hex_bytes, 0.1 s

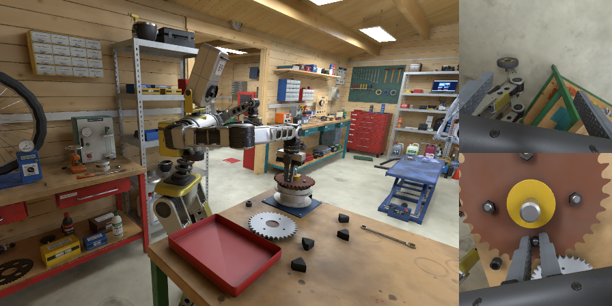R 268 367 976, 0 100 0, 80 0 -59, 12. L 153 287 1526, 0 100 0, 89 0 -45, 110. Base. Camera 500, 1 26 97, 100 -3 0

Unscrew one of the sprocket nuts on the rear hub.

800800800800801543FFF800800800800800800000800800800
